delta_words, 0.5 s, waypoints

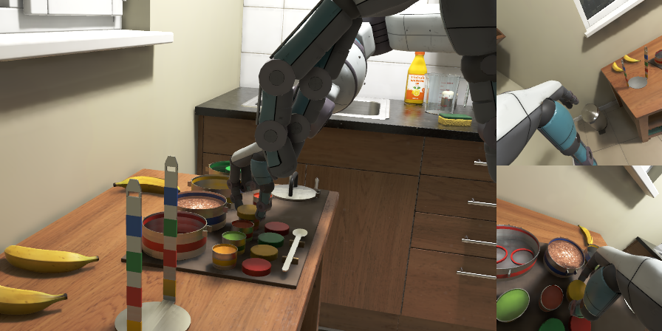R 22 390 1103, 0 100 0, -66 -1 75, 28, tips 22 25 153, 22 90 154, 9 55 79. L 99 83 355, 0 100 0, 99 0 -10, 119, tips 22 14 152, 30 -130 154, 6 -130 154. Base. Camera 447, 1 26 96, 100 -5 0

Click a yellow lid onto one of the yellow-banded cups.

R down 13 away 1 tipaway 0 close 16t504536489i505467491m500500500 L right 0 B500500500
